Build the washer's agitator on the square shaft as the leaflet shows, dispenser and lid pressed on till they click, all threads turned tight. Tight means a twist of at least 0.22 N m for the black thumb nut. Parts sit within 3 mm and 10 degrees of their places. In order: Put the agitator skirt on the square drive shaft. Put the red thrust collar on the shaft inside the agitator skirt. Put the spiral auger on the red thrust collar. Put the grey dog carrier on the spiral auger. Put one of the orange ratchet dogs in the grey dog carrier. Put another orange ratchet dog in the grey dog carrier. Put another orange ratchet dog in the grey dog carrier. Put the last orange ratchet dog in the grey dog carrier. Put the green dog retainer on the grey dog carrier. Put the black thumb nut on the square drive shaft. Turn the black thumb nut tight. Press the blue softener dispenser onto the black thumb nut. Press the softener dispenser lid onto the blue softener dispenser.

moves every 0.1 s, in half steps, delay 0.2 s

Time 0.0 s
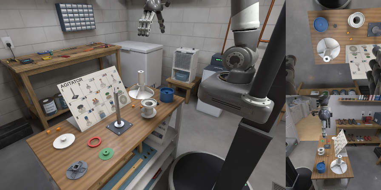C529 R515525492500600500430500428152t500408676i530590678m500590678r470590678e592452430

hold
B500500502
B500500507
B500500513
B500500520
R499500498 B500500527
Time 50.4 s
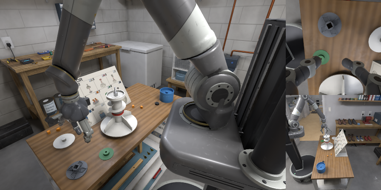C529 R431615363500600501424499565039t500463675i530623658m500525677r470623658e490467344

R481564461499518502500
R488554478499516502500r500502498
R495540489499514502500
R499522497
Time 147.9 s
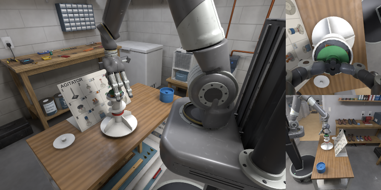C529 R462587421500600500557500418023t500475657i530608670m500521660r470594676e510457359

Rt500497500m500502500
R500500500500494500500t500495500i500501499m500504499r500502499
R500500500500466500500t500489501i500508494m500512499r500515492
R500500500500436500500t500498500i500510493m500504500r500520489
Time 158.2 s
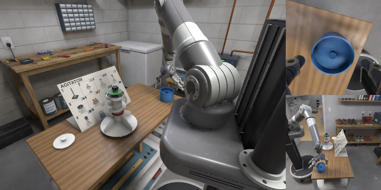C529 R544625499502600499588498453121t500427676i530623659m500571678r470625657e525495424

R500530500t500505500
R500518500m500496500
Rt500502500m500496500
Rt500502500m500496500
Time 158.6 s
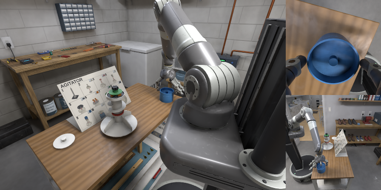C529 R544633499502600499588498453113t500431676i530622660m500568678r470625657e525499427

Rt500503500m500496500
R500500500t500503500m500496500
Rt500504500m500496500
Rm500501500
Rt500508501i500501499m500486500r500498501
Rt500519500i500498502m500467497r500495504
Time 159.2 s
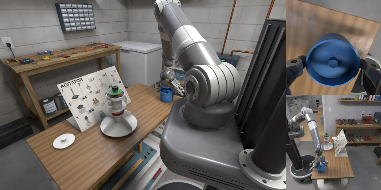C529 R544633499502600499588498453104t500435676i530622660m500562678r470624658e525499427

Rt500530498i500494505m500452492r500493506
R500498500i500492506m500455493r500492506
R498478499t500533497i500492506m500453491r500492506
R498452496i500494504r500492506
R492432490r500492505
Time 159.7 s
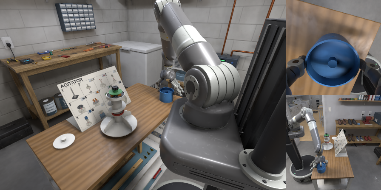C529 R544631499502600499588498453100t500436676i530611668m500559678r470615665e525498426

R485420483r500492505
R473416475i500503498r500492505
R465416467i500503498r500492505
R457420459r500492504
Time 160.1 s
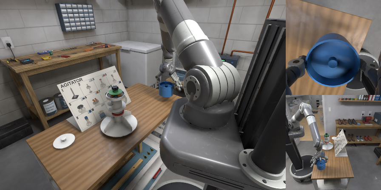C529 R541617496502600500588498453100t500436676i530604673m500560678r470606670e524490420

R452422453e491444438
R447426450
R444430448r500497501
R440434445
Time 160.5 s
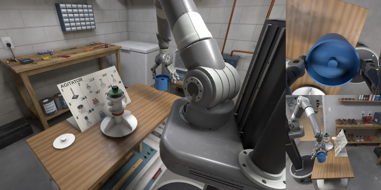C529 R530597485502600500588499453100t500436676i530604673m500560678r470597675e520474403

R440438443
R438442439
R436444438
R435446439
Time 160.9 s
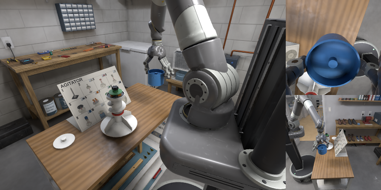C529 R517583473501600500588499453100t500436676i530604673m500560678r470595676e518464387

R433448438
R434452436
R434454434
R431458434
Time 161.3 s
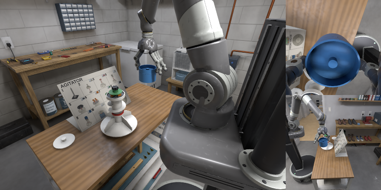C529 R502571459502600500588498453100t500436676i530604673m500560678r470595676e521457373

R429460433
R429464433
R429466433
R428470432
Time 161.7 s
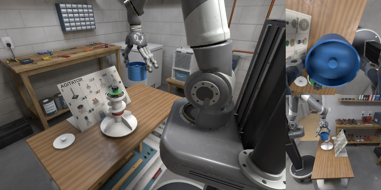C529 R488563446502600500588498453100t500436676i530604673m500560678r470595676e524454365

R428476432
R429486433
R434496436
R449510451
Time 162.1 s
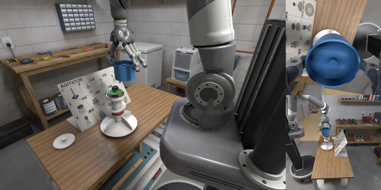C529 R470557429502600500588498453100t500436676i530604673m500560678r470595676e526452357

R465524467
R481540482
R491552492
R498550499
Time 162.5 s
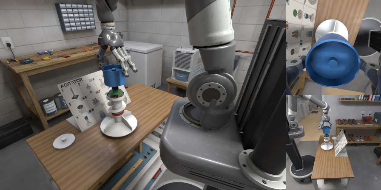C529 R462562421502600499588498453100t500436676i530604673m500560678r470595676e523453357

R500540500
R503524499
hold
hold
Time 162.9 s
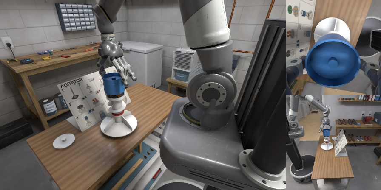C529 R461571421502600499588498453100t500436676i530604673m500560678r470595676e519454358

hold
R500504500
R500508500501500498500
R500514500
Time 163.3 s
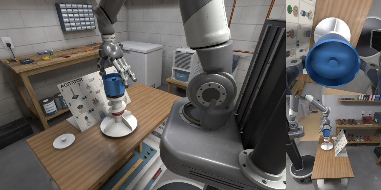C529 R462572421502600499588498453100t500436676i530604673m500560678r470595676e519454358

R500520500
R501524498
R501524498
R500524500
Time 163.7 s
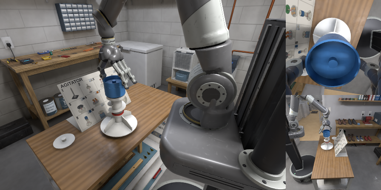C529 R462575421503600499588497453100t500436676i530604673m500560678r470595676e517455359

R500522500
R500524500
hold
R503520499
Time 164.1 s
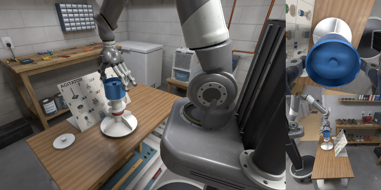C529 R461578421502600500588498453100t500437675i530604673m500560677r470595676e515455359

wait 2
R501512498
R501504498
R502496501
R502490501
R500490500
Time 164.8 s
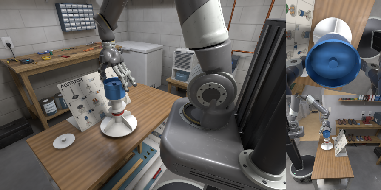C529 R461578421502600500588498453100t500436676i530604673m500560677r470595676e516455359

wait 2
R498494499t500516500i500502499m500475499
R498496499t500499500i500501500m500499500
Rt500498500m500501500
Rt500498500m500502500
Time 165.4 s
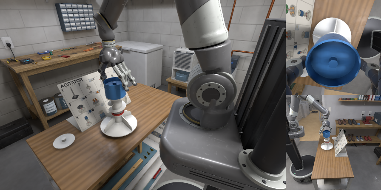C529 R462577421502600500588498453102t500436676i530605672m500561678r470595676e516455359

Rt500497501m500503500
Rt500496501i500502499m500504500r500502499
Rt500498501
R502502501t500497500i500509494m500507500r500514492
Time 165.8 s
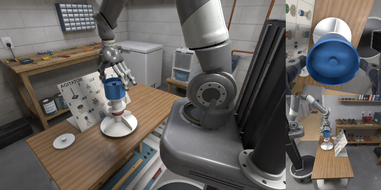C529 R461577421502600500588498453109t500432676i530604673m500564678r470595676e516455359

Ri500509494m500505500r500517491
R503502502i500514489r500516490
Ri500510492r500513491
Rt500499499i500509493r500512491
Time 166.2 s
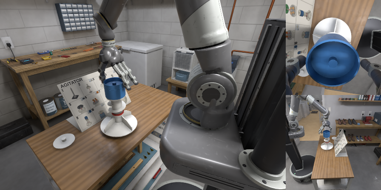C529 R462577421502600500588498453118t500429676i530614666m500570678r470612667e516455359

Rt500499499i500509492
Ri500505495r500505496
R501488498i500503497
R501468498
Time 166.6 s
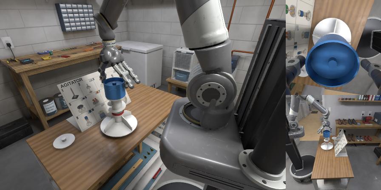C529 R462577421502600500588498453120t500428676i530623658m500570678r470624658e516455359

R498458496t500509500m500490500
R493462488t500512500m500487500
R483476472501496498500t500511500m500487500
R470492451501494498500t500507500m500487500
